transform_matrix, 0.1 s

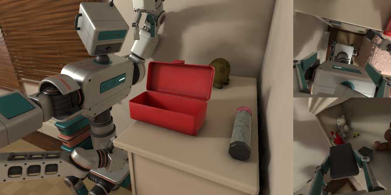R 451 -191 144, 39 86 -31, 89 -45 -12, 74. L 336 71 572, 0 0 -100, 0 -100 0, 144. Camera 776 -701 635, -47 80 -38, 87 49 -5
right matrix: 0.245 0.887 0.392 0.451 0.232 -0.446 0.865 -0.191 0.942 -0.121 -0.315 0.144; gripper: 0.074
left matrix: 1.000 0.001 -0.003 0.336 0.001 -1.000 0.001 0.071 -0.003 -0.001 -1.000 0.572; gripper: 0.144

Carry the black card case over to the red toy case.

right matrix: 0.274 0.897 0.348 0.425 0.269 -0.419 0.867 -0.241 0.923 -0.144 -0.356 0.187; gripper: 0.064
left matrix: 1.000 0.001 -0.002 0.336 0.001 -1.000 0.001 0.071 -0.002 -0.001 -1.000 0.572
